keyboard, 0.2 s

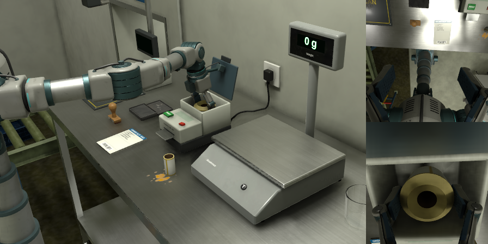R 24 687 1390, 15 98 9, 53 0 -85, 75. L -301 309 1466, 0 100 0, 55 0 -83, 96. Camera 783, -4 47 88, 100 8 0

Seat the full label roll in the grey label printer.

R> r1 z10
